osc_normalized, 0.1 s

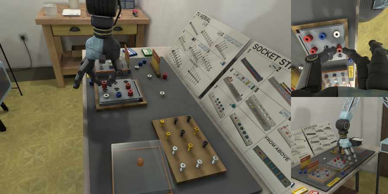R 413 365 92, -5 1 -100, -99 9 5, 14, tips 0 -20 176, 30 95 176, 0 17 178, -30 94 176. Camera 434 -233 483, 19 77 -61, 98 -18 7

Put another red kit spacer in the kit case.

[0.000, 0.001, -0.020, 0.000, 0.000, 0.000, 1.00, 0.000, 0.000, 0.000, 0.000, 0.000, 0.000, 0.000, 0.000, 0.000, 0.000, 0.000, 0.000]
